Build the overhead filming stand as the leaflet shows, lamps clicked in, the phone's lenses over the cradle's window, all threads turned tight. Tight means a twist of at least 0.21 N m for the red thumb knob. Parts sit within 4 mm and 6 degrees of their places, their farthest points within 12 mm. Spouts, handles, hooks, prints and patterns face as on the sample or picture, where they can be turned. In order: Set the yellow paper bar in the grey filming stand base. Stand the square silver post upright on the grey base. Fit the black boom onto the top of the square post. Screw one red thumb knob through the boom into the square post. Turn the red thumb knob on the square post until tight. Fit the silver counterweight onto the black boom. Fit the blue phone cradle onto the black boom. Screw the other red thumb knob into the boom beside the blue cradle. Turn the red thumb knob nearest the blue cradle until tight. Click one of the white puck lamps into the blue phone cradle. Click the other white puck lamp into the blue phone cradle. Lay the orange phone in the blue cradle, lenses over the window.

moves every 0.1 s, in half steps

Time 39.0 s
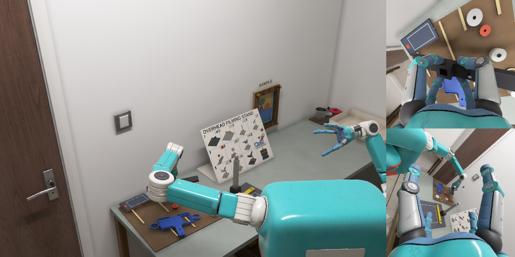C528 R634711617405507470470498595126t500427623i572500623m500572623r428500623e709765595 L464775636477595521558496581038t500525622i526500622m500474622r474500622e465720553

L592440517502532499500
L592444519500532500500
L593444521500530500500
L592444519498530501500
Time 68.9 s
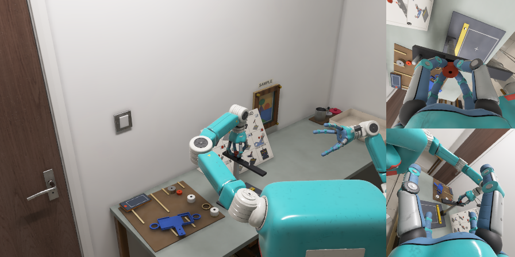C528 R634711617405507471470498595126t500427623i572500623m500572623r428500623e709765595 L547749655500600502598499518021t500517622i517500622m500482622r483500622e503710598

L502498499500606500500
L501498497500606500500
L499498498499604503500
L499498498499606503500
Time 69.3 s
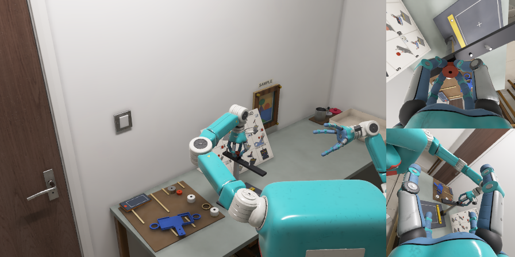C528 R634711617405507471470498595126t500427623i572500623m500572623r428500623e709765595 L547749655501600502582501442021t500517622i517500622m500482622r483500622e503712598

L499498498501606502500
L501498497501606502500
L502498499499604503500
L502498499498606501500
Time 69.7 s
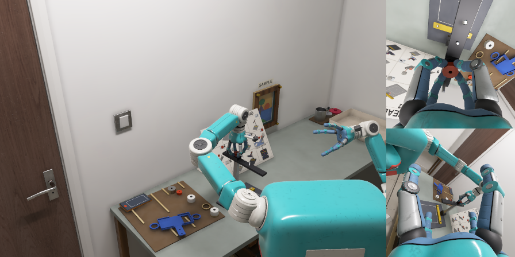C528 R634711617405507471470498595126t500427623i572500623m500572623r428500623e709765595 L547749655500600502515502401021t500517622i517500622m500482622r483500622e503713599

L499498498498602501500
L499498498501586502500t500476484i467500475m500534474r534500474
L501498497501566502500t500478486i468500478m500532477r533500477
L501498497500538500500
